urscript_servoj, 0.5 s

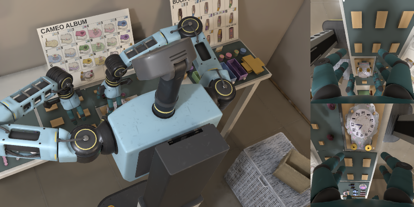R joints 100 14 -107 108 -85 64 88, 357 50 109, -1 15 -99, -100 -6 0, 81, tips 19 -48 131, 19 49 131, -19 51 131, -19 -51 131. L joints 104 70 -109 134 -86 74 62, 349 188 140, 0 -18 -98, 100 -1 0, 70, tips 19 43 131, 19 -43 131, -19 -43 131, -19 43 131. Torso joints 692. Base. Camera -371 351 1204, 48 -36 -80, -46 -88 12
servoj([1.7443, 0.2454, -1.8759, 1.8919, -1.4839, 1.1200, 1.5429]) # right
rq_move(69) # right
set_thumb([0.019, -0.048, 0.131]) # right
set_index([0.019, 0.049, 0.131]) # right
set_middle([-0.019, 0.051, 0.131]) # right
set_ring([-0.019, -0.051, 0.131]) # right
servoj([1.8193, 1.2172, -1.9019, 2.3469, -1.4990, 1.2841, 1.0893]) # left
rq_move(96) # left
set_thumb([0.019, 0.043, 0.131]) # left
set_index([0.019, -0.043, 0.131]) # left
set_middle([-0.019, -0.043, 0.131]) # left
set_ring([-0.019, 0.043, 0.131]) # left
set_torso([0.692])
set_base([0.000, 0.000, 0.0000])

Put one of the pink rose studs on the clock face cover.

servoj([1.6353, 0.2474, -1.8769, 1.5319, -1.4565, 1.0766, 1.4113]) # right
rq_move(167) # right
set_thumb([0.019, -0.025, 0.131]) # right
set_index([0.019, 0.027, 0.131]) # right
set_middle([-0.019, 0.030, 0.131]) # right
set_ring([-0.019, -0.030, 0.131]) # right
servoj([1.8197, 1.2184, -1.9019, 2.3479, -1.4992, 1.2845, 1.0893]) # left
set_index([0.019, -0.043, 0.132]) # left
